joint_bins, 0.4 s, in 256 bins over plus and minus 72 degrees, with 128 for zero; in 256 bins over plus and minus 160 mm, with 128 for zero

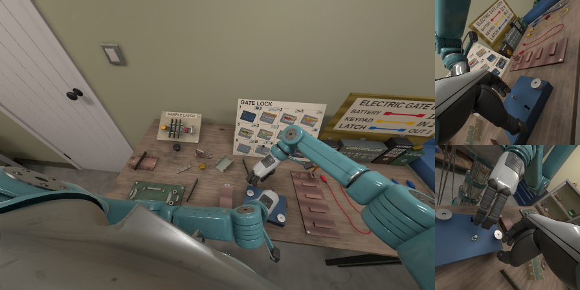R joints 69 3 -82 51 104 -83 -97, 429 12 88, 0 0 -100, -76 65 0, 21, tips 16 30 123, 21 64 125, 5 68 125. L joints 17 10 -67 117 -22 -85 50, 342 -33 84, 20 0 -98, -94 28 -19, 69, tips 16 3 124, 21 -81 126, 4 -81 125. Torso joints 424. Base. Camera 105 35 619, 59 30 -75, 45 -89 0

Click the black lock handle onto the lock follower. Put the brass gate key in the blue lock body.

129 132 133 121 129 138 141 72 127 119 130 128 135 130 128 131 129 131 157 145 145 164 134 107 141 127 123 127 128 128 128 128 128 128 128 128 128 128
